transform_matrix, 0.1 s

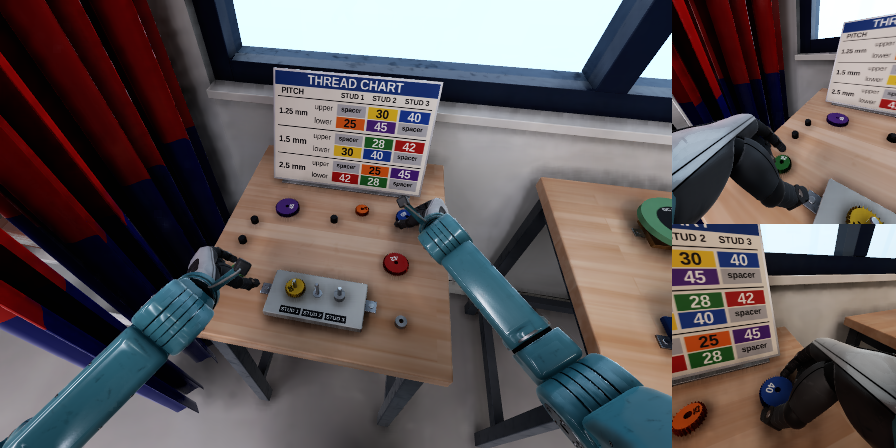R 642 -213 764, 52 39 -76, 60 -80 0, 32, tips 15 13 125, 16 78 126, 6 44 75. L 488 151 812, 36 -44 -82, -76 -65 1, 39, tips 15 -10 124, 15 -84 126, 6 -43 74. Base. Head -4 50. Camera 155 -5 1332, 64 -4 -77, -7 -100 0
right matrix: 0.609 0.595 0.524 0.642 0.449 -0.804 0.390 -0.213 0.654 -0.003 -0.757 0.764; gripper: 0.032; thumb: 0.015 0.013 0.125; index: 0.016 0.078 0.126; middle: 0.006 0.044 0.075
left matrix: 0.534 -0.764 0.362 0.488 -0.626 -0.645 -0.438 0.151 0.568 0.007 -0.823 0.812; gripper: 0.039; thumb: 0.015 -0.010 0.124; index: 0.015 -0.084 0.126; middle: 0.006 -0.043 0.074
base: 0.000 0.000 0.000
head: -0.069 0.872

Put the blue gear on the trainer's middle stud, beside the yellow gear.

right matrix: 0.610 0.595 0.524 0.642 0.449 -0.804 0.390 -0.213 0.653 -0.002 -0.757 0.764; gripper: 0.017; thumb: 0.015 0.019 0.124; index: 0.015 0.072 0.125; middle: 0.006 0.044 0.073
left matrix: 0.601 -0.704 0.378 0.496 -0.597 -0.710 -0.375 0.185 0.532 0.000 -0.847 0.805; thumb: 0.015 -0.009 0.124
